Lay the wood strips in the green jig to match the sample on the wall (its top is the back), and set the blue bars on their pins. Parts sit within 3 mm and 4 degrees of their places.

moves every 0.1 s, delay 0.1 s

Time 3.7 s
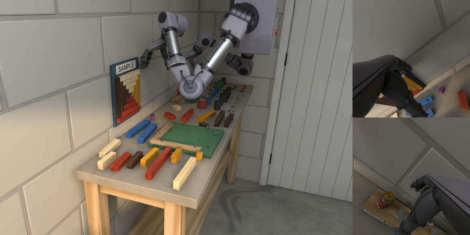C521 R518594690500600500407500536096t515488623i526605624m505606625r484606622l460602603e609586700 L478566585500600500593500464096t515512623i526395624m505394625r484394622l460398603e515576521

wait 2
Rr501490501l500498501
Rr504458494l505476507
Rr505437467l511447495
Rr503451447l512441467
Rr501480455l507464454
Rl501492467
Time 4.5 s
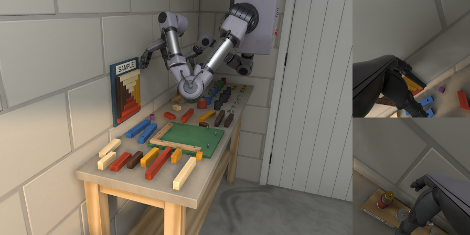C521 R518594689500600500407500536096t515488623i526605624m505606625r489540579l473539585e609586700 L478566585500600500593500464096t515512623i526395624m505394625r484394622l460398603e515576521

Rr500501493l499502486
Rl500501494
Rt500504501i500497501m500496500r500500499 L503506503501501499500
Rt500507501i499493501m500493500 L507515508503502497500
Rt500509501i499490501m500490500 L514526514506503494500
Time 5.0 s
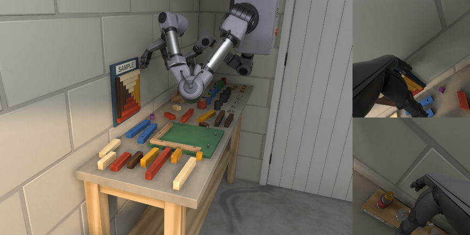C521 R518594689500600500407500536096t515490624i526603625m505604625r489540566l473538560e609586700 L479568586501600501593500463096t515512623i526395624m505394625r484394622l460398603e518578521

Rt500510500i499490500m500490500 L519534517508503492500
Rt500510500i499491500m500489500 L525539519509503491500
Rt500510500i499491500m500489500 L528539519510502491500
Rt500510500i499490500m500489500 L531538519511501490500
Rt500511500i499490500m500490500 L533537517511499490500
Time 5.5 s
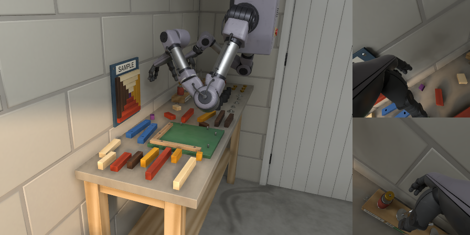C521 R518594690500600500407500536066t515506624i524587626m505586625r489540566l473538560e609586700 L491586595516598515591492458096t515512623i526395624m505394625r484394622l460398603e539588522

Rt500511500i499490500m500495500 L534535515511498490500
Rt500503500i500496500m500495500 L536533514511497490500
Rt500503500i500497500m500495500 L539532512511496489500
Rt500502500i500496500m500498500 L541531511511495489500
Rt501514498i499491498m500494498r500500498l500500498 L542529509511493489500
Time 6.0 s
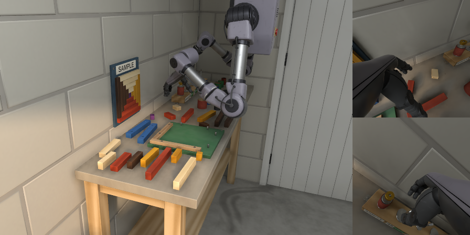C521 R518594690500600500407500536045t515516624i523576626m505576625r489540566l473538560e609586700 L511603603532588534590482460096t515512623i526395624m505394625r484394622l460398603e569592522

Rt500501500i500500499m500499500r500500501l500501500 L544527507510491489500
Ri500503500r500500501l500500501 L540523504508491490500
Rr500500501l500500501 L533518502507491492500
L519509501504494495500
L509504500
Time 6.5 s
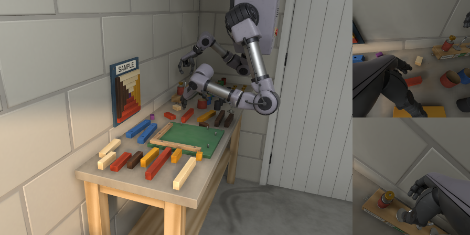C521 R518594689500600500407500536041t515519624i523575625m505575625r489540566l473538560e609586700 L530614607540576552591473470096t515512623i526395624m505394625r484394622l460398603e595585522

hold
hold
hold
B499502500
B496506502
B491513504
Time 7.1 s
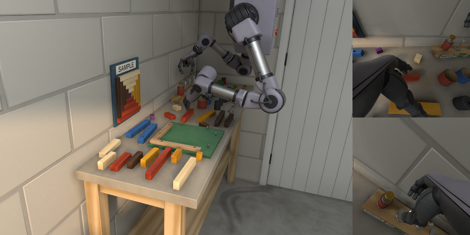C521 R518594689500600500407500536042t515518624i523575625m505575625r489540566l473538560e609586699 L531614606540575553591472471096t515512623i526395624m505394625r484394622l460398603e596585521

B485521505
B481528507
B477534509
B473539510
L500500499 B469545511
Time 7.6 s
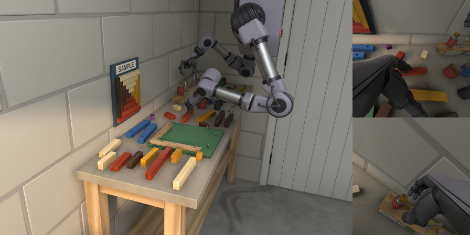C521 R520594672500600500406500533042t515518624i523575625m505575625r489540566l473538560e611586682 L535614590539575554592472473096t515512623i526395624m505394625r484394622l460398603e603585504

B466549513
B463553514
B461555515
B458559515
B457561516
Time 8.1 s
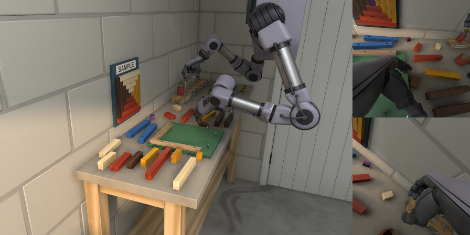C521 R525594637500600500404500529042t515518624i523575625m505575625r489540566l473538560e616586650 L544614555536575555593472478096t515512623i526395624m505394625r484394622l460398603e616585472

B458560516
B457561516
B457561516
B459559515
B459558515
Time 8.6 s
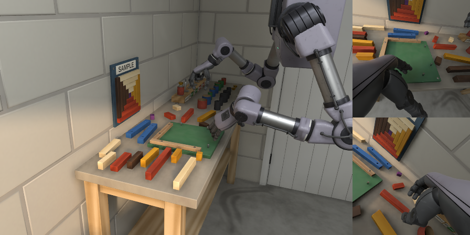C521 R533594596500600500403500523042t515518624i523575625m505575625r489540566l473538560e623586615 L557614516533575557594472483096t515512623i526395624m505394625r484394622l460398603e634585437

B461555514
B464551513
B468547512
B472540511
B476535510
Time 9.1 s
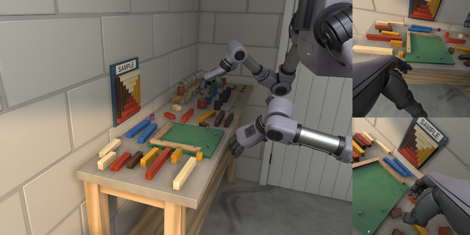C521 R542595561500600500402500518042t515518624i523575625m505575625r489540566l473538560e630586586 L570614482530575559595471488096t515512623i526395624m505394625r484394622l460398603e649585409

B479530508
B484523506
B489516504
B494510503
hold
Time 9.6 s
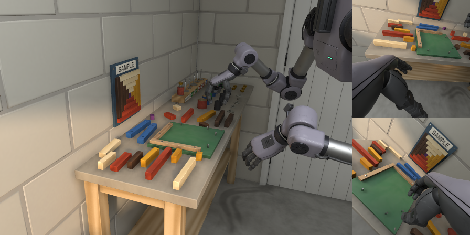C521 R547595545500600500401500516042t515518624i523575625m505575625r489540566l473538560e634586574 L576614467529575560595471490096t515512623i526395624m505394625r484394622l460398603e656585397

hold
hold
hold
R499500498499501500500
R498500497497502501500
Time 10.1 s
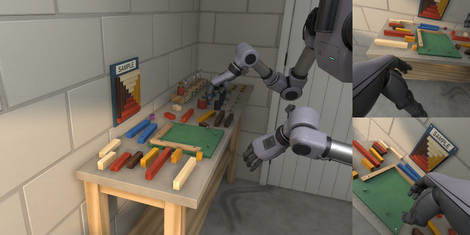C521 R546594545500600500401500516042t515518624i523575625m505575625r489540566l473538560e633586573 L576614466529575560595472490096t515512623i526395624m505394625r484394622l460398603e656585397

R497500494494503502500
R496499491492504503500
R495498488489505504500
R493497485486507505500
R492497483483509505500
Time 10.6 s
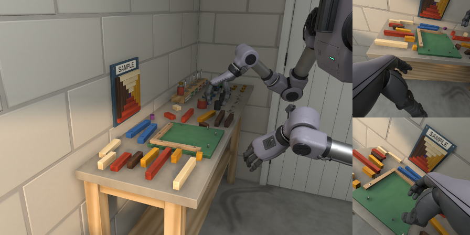C521 R544594540495599486403498523042t515518624i523575625m505575625r489540566l473538560e634587572 L576614466529575560595472490096t515512623i526395624m505394625r484394622l460398603e656585397

R490495480479510505500
R490493479476511505500
R489490478473513505500
R489488477470514504500
R488485478467515504500
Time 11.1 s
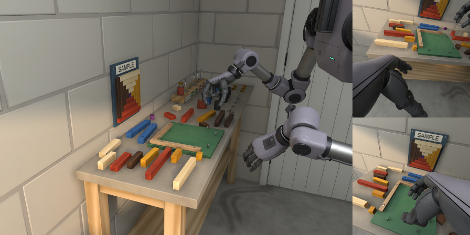C521 R538589528480585451409503542042t515518624i523575625m505575625r489540566l473538560e636589568 L576614466529575560595471490096t515512623i526395624m505394625r484394622l460398603e656585397

R488482479463516503500
R488479481460517502500
R488476484458517501500
R487473488454518500500
R488472494450518499500
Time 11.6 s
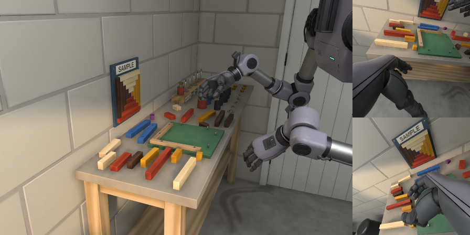C521 R531577517457535417424535555042t515518624i523575625m505575625r489540566l473538560e640592562 L576614466529575560595472490096t515512623i526395624m505394625r484394622l460398603e656585397

R488471500447517497500
R490473507446516496500
R491474513444516496500
R492478520441516495500
R493482526439515495500
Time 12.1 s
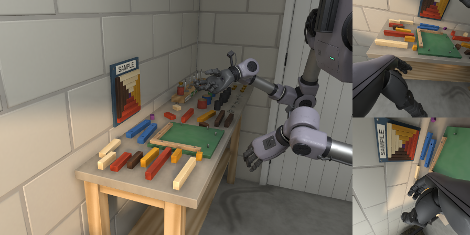C521 R524560520432462437440578518042t515518624i523575625m505575625r489540566l473538560e644594555 L576614466529575560595471490096t515512623i526395624m505394625r484394622l460398603e656585397

R495487532438514496500
R497493536437513496500
R499500540436512497500
R502505543435512500500
R506511546433512502500e511502480
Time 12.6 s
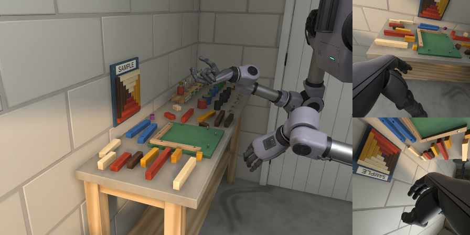C521 R522555542423439517440560447042t515518624i523575625m505575625r489540566l473538560e649595547 L576614466529575560595472490096t515512623i526395624m505394625r484394622l460398603e656585397

R509516550432513506500e510502481
R514519554432516510500e508502483
R519521559434520514500
R523520558443522514500
R525521557452524513500
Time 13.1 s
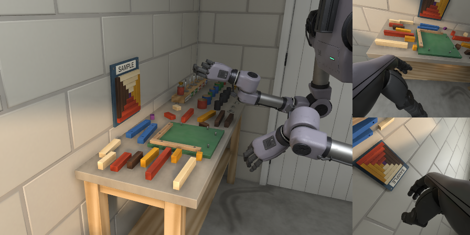C521 R530565572444492583422472444042t515518624i523575625m505575625r489540566l473538560e653595541 L576614466529575560595472490096t515512623i526395624m505394625r484394622l460398603e656585397

R527522554459525509500
R526523547468524504500
R525524539473522498500
R523525530476519493500
R519526520479515490500
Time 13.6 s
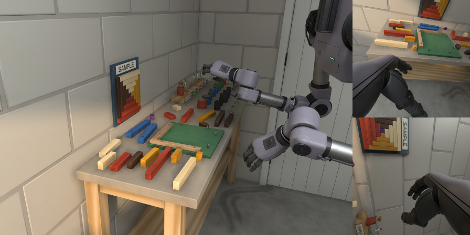C521 R545580597478545587415447506042t515518624i523575625m505575625r489540566l473538560e651595544 L576614466529575560595472490096t515512623i526395624m505394625r484394622l460398603e656585397

R516526513481511488500
R514524506483507487500
R513522501484504486500
R511521497485502487500
R509518495487500488500
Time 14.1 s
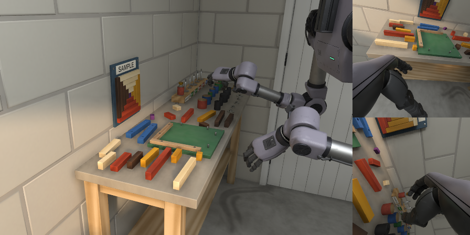C521 R554594600503573569410473533042t515518624i523575625m505575625r489540566l473538560e647595547 L576614466529575560595472490096t515512623i526395624m505394625r484394622l460398603e656585397

R508516493488499489500
R507513492490499490500
R506510493492498491500
R504507494494498493500
R503505496495498495500
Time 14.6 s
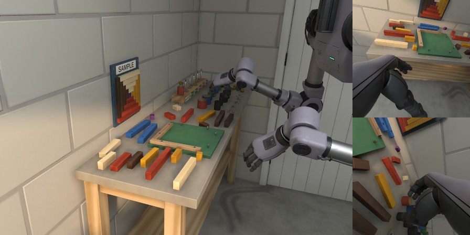C521 R558602596515582555406495533042t515518624i523575625m505575625r489540566l473538560e645595549 L576614466529575560595472490096t515512623i526395624m505394625r484394622l460398603e656585397

R502503497
R501501499499500499500
hold
hold
R500500500
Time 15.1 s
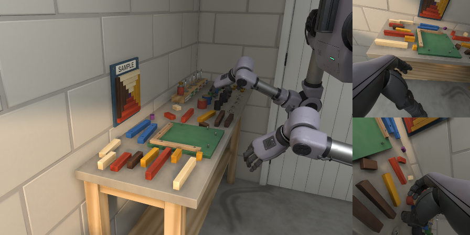C521 R559603595518584552406500533042t515518624i523575625m505575625r489540566l473538560e645595549 L576614466529575560595472490096t515512623i526395624m505394625r484394622l460398603e656585397

hold
hold
R500504500495500501500t500503500i500498500m500498500
R501508501489500503500t500506500i500495500m500495500
R501514504482500506500m500495500
R501519505477499508500t500504500i500498500m500498500
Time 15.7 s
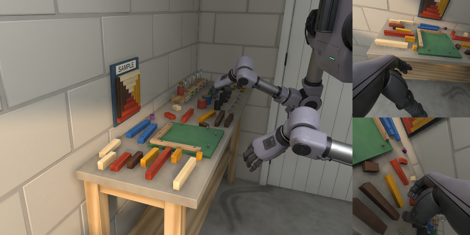C521 R559607595514591540405500533033t515523624i523571625m505571625r489540566l473538560e650591560 L576614466529575560595472490096t515512623i526395624m505394625r484394622l460398603e656585397

R501521505475499509500t501514497i500494499m500494498r500500498l500500498
R502523503475500508500t500501500i500499500m500499500r500500499l500499500
R501524502478500507500r500500501l500500501
R501525501484500506500r500500501l500500501
R501522501490500504500
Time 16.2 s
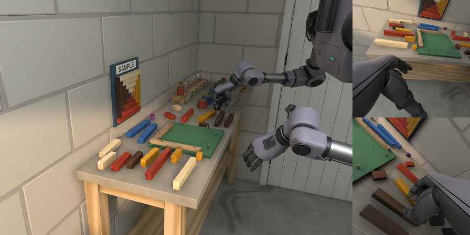C521 R559619596502600504405500532028t515526624i522569625m505569625r489540566l473537560e663571587 L576614466529575560595471490096t515512623i526395624m505394625r484394622l460398603e656585397

R500517500
R499508499t500499500
hold
R500500500
hold
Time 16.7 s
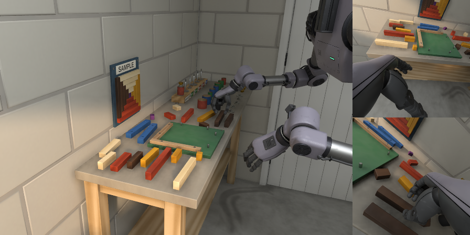C521 R559623595500600500405500532030t515524624i522569625m505569625r489540566l473537560e664572585 L576614466529575560595472490096t515512623i526395624m505394625r484394622l460398603e656585397

Rt500498500i500502500m500502500
R500500501t500495500i500505500m500505500
Rm500505500
R501500501
hold
R500505500
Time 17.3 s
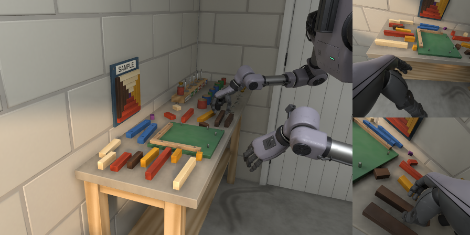C521 R559623596500600500405500532040t515520624i523574625m505574625r489540566l473537560e664571586 L576614466529575560595471490096t515512623i526395624m505394625r484394622l460398603e656585397

R499510500
R500514500
R500513500
R500509500
hold
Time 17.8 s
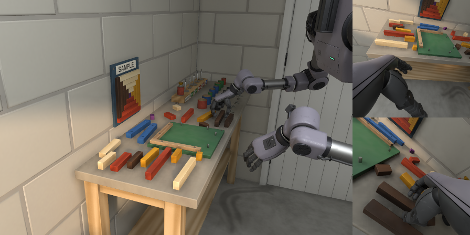C521 R559629596500600500405500532040t515520624i523574625m505574625r489540566l473537560e664576581 L576614466529575560595472490096t515512623i526395624m505394625r484394622l460398603e656585397

hold
hold
R500500500500501500500t500502500i500499500m500498500
R501500500t500505500i500495500m500495500
Rt500505500m500495500
Rt500505500i500495500m500495500
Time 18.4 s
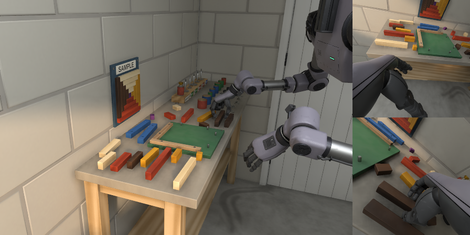C521 R559629596500600500406500533033t515523624i523571625m505571625r489540566l473537560e664576580 L576614466529575560595472490096t515512623i526395624m505394625r484394622l460398603e656585397

Rt500504500i500495500m500495500
Rt500504500i500495500m500495500
Rt500504500i500495500m500495500
Rt500504500i500495500m500495500
Rt500504500i500495500m500495500
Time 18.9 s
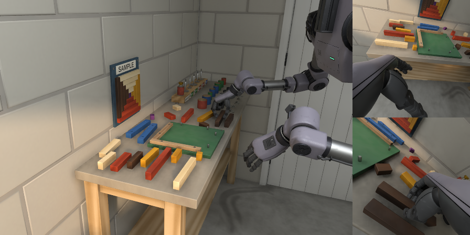C521 R559629596500600500406500533020t515529624i522564625m505564626r489540566l473537560e664576580 L576614466529575560595472490096t515512623i526395624m505394625r484394622l460398603e656585397

Rt500503499i500499499m500498499
R500500500t501508498i500497499m500497498r500500498l500500498
Rt501513496i500495498m500495497r500500497
Rr500500497l500500497
Rt501513496i499493498m500493497r500500497
Rr500500497l500500498
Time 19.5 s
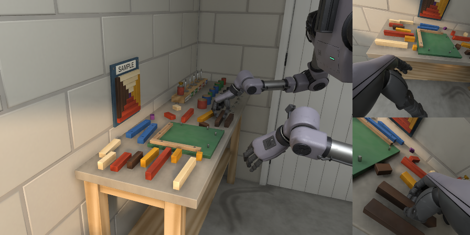C521 R559629596500600500406500533018t515530624i522563625m505563625r489540563l473538557e664576580 L576614466529575560595472490096t515512623i526395624m505394625r484394622l460398603e656585397

Rt501512497r500500497l500500498
R500497500r500500497l500500498
R500487500
R500476500m500494498r500501498l500501498
R500470501
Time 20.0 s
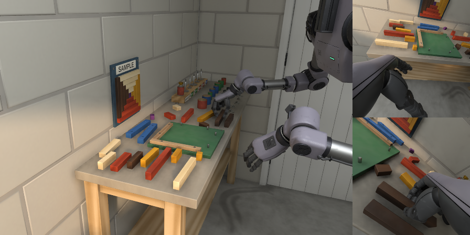C521 R559626596500600500406500533017t515530624i522562625m505562625r489540558l473538554e664572585 L576614466529575560595471490096t515512623i526395624m505394625r484394622l460398603e656585397

R500469500
R501480500r500501498l500501498
R500492500
hold
hold
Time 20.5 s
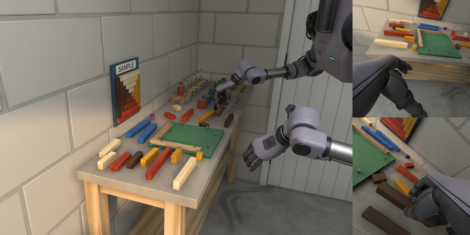C521 R559616596500600500406500533017t515530624i522562625m505562625r488542556l472539551e665562594 L576614466529575560595471490096t515512623i526395624m505394625r484394622l460398603e656585397

B500501501
B500508508
B501520521
B502534537
B502547551
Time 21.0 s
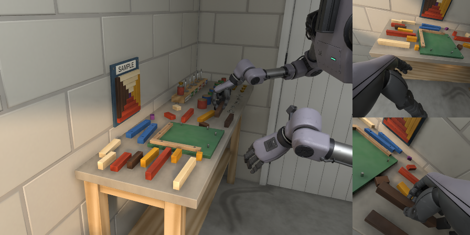C521 R554616588500600500404500529017t515530624i522562625m505562625r488542556l472539551e656562588 L576615460526575561596471494096t515512623i526395624m505394625r484394622l460398603e659585391

B501556561
B501562567
B501565570
B501564569
B501559564
